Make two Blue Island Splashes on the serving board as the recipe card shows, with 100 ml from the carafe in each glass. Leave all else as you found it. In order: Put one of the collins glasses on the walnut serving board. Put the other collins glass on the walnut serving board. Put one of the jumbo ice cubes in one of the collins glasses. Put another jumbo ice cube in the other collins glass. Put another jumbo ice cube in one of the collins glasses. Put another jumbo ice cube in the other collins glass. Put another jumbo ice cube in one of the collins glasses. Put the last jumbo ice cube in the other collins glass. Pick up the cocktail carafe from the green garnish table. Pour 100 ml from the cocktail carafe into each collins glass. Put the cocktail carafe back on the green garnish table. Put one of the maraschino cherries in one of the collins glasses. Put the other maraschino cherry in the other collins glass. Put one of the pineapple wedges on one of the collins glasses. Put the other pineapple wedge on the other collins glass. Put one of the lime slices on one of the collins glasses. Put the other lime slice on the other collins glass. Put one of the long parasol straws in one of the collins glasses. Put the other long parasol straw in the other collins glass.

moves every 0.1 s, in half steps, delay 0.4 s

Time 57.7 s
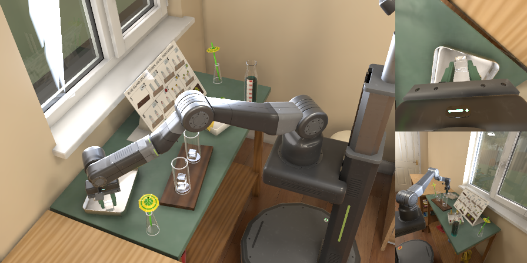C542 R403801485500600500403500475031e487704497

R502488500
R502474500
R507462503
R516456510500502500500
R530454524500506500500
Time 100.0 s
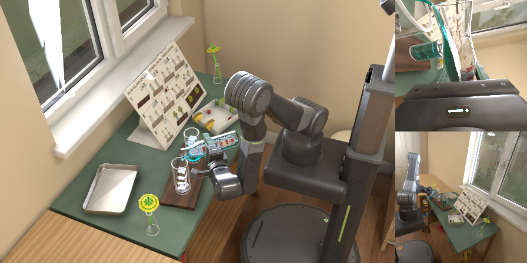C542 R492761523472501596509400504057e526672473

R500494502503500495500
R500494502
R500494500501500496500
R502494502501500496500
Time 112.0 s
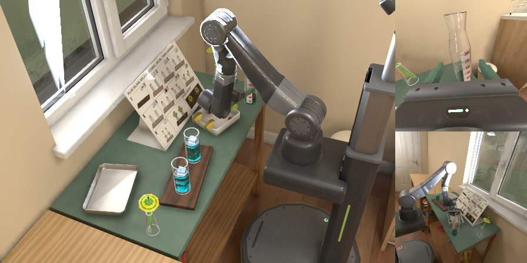C542 R537776625570522568569504428085e509675571

R478506489501524530495
R476506489499524531500
R476508489498524529494
R476508489500524528500
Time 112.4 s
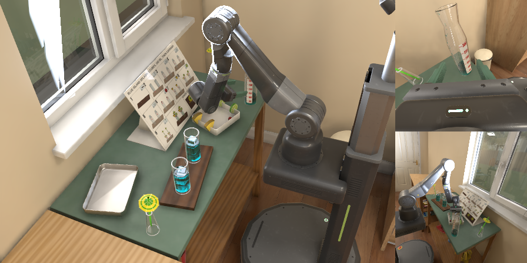C542 R531777622575537555553516417073e511671567

R476506491500524528494
R474506492498524529500
R474508492499524531495
R474510492499526531500
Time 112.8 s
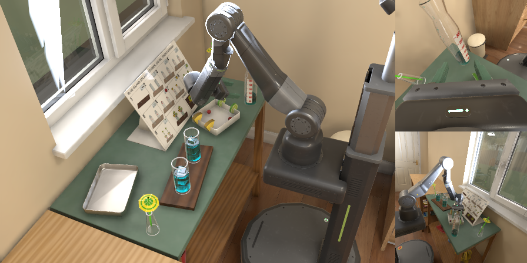C542 R526779620574552543535525410062e514667566

R474508492498524529494
R472508492500524528500
R472508492500524528494
R472508492498524529500
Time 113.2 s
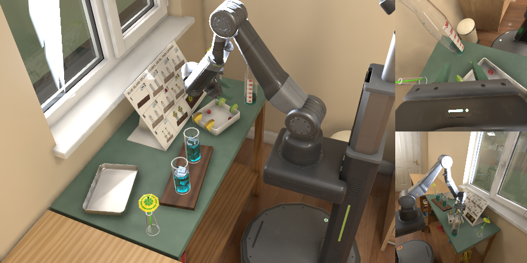C542 R520781618566570528509530405051e518664566

R471508492499524531497
R471508492499524531500
R471508494498524529500
R471508494498524529500
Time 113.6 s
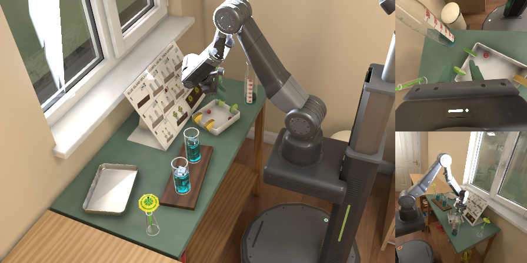C542 R513783617554583516485529405039e521662567

R471508496500524528500
R471508496500524528500
R473510496499524531500
R473514498499524531500
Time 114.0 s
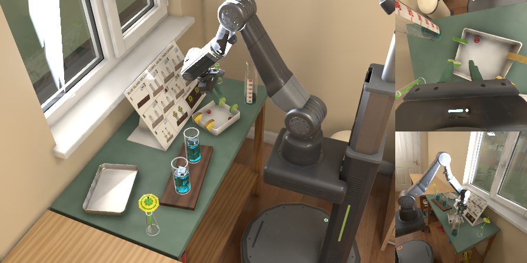C542 R507785615536593507462522410036e525660567

R476516500498524527500
R482520499499516518500
R490522500500508512500
R498514498501504506500
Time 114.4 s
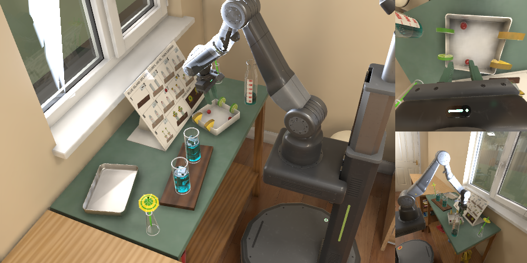C542 R500787615516599502442511419036e528658568

R500504498500502502500
hold
R502500498
hold
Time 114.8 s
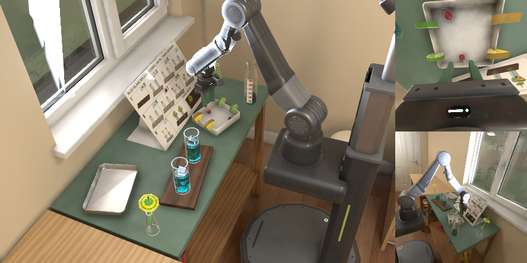C542 R496791615502600500432501427036e528659570

hold
R502510498500500500497
R502522498500500500496
R502534498
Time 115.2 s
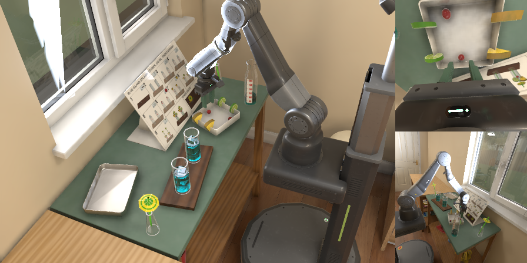C542 R495793615500600500431500428036e528659571

R501540496
R501536496
R502526498
R502512500
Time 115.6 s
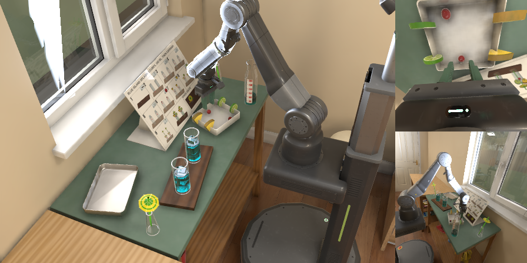C542 R496795615500600500431500428036e526661572

R502502500500500500497
R502498500500500502496
R500500498500500502497
R500500498
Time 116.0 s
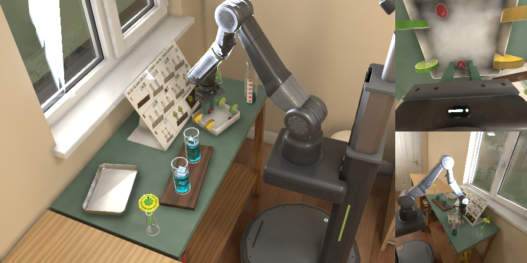C542 R496803614500600500431500428032e522665575

R500500498500500500497
hold
R502498500500500500497
hold
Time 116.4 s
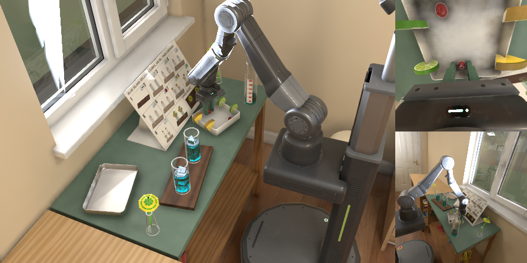C542 R496804614499600500431499428026e522665575

R502498500502500500497
hold
hold
hold
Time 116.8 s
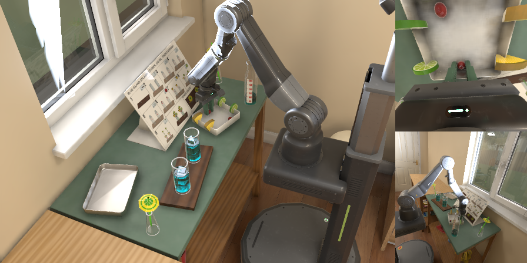C542 R496804614500600500431499428021e522666575

R500482498
R500464498
R501448494
R500440486
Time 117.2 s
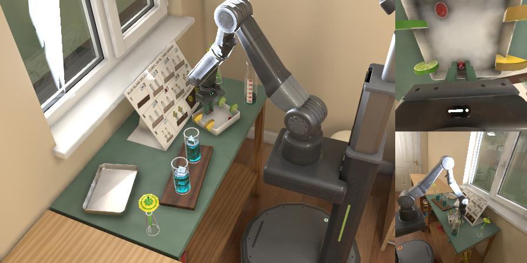C542 R496804614500600500431500428020e522666575

R497434464
R492430445
R487432425
R483438414
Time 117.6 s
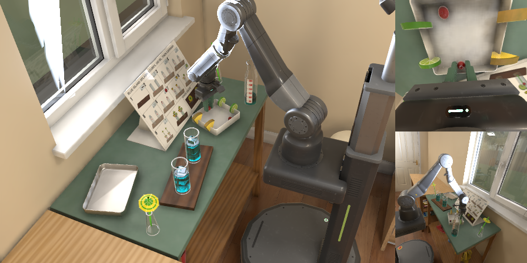C542 R496799614500600500431500428020e526661572

R478446408
R474450407
R471454403
R471456401
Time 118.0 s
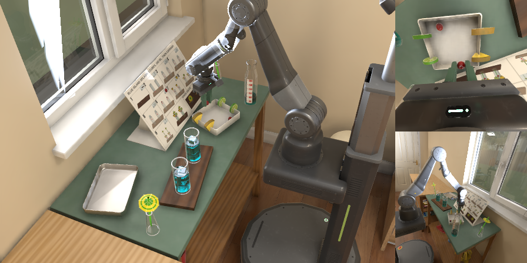C542 R494782603500600501431500428020e533652560

R471458403
R473458403
R473462401
R475466399
